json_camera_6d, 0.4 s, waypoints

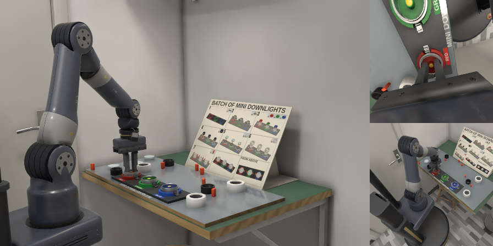R -194 171 1551, 3 99 15, -80 11 -59, 18. Base. Camera 453, -3 -99 -16
{"arm": {"position": [-0.194, 0.171, 1.551], "rotation": [0.604, 0.107, -0.790, -0.797, 0.113, -0.593], "gripper": 0.018}, "base": [0.000, 0.000, 0.000]}

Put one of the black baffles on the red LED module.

{"arm": {"position": [-0.195, 0.155, 1.550], "rotation": [0.604, 0.111, -0.789, -0.796, 0.117, -0.594], "gripper": 0.027}, "base": [0.000, 0.000, 0.000]}
